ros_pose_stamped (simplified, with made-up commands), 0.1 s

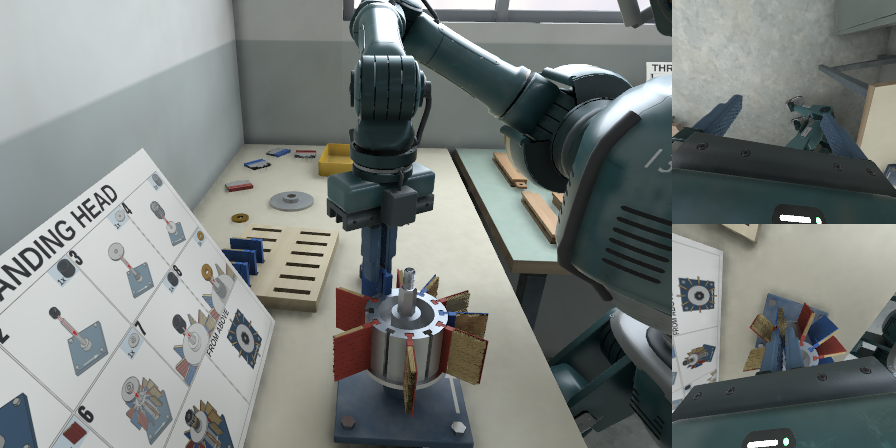R 364 -42 146, -1 -1 -100, -94 -35 1, 6. L -3 561 175, -1 0 -100, 84 -54 -1, 110. Base. Camera 472 428 449, -11 -88 -45, -99 12 0
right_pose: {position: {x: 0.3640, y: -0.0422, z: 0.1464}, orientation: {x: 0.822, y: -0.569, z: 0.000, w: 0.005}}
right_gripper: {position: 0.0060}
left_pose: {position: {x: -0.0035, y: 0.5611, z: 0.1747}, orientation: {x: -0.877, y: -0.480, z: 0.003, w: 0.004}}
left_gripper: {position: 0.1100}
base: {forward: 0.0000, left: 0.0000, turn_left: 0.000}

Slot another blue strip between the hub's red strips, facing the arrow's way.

right_pose: {position: {x: 0.3640, y: -0.0422, z: 0.1244}, orientation: {x: 0.822, y: -0.569, z: -0.001, w: 0.004}}
right_gripper: {position: 0.0000}
left_pose: {position: {x: -0.0034, y: 0.5613, z: 0.1748}, orientation: {x: -0.877, y: -0.480, z: 0.003, w: 0.004}}
base: {forward: -0.0001, left: 0.0000, turn_left: 0.000}
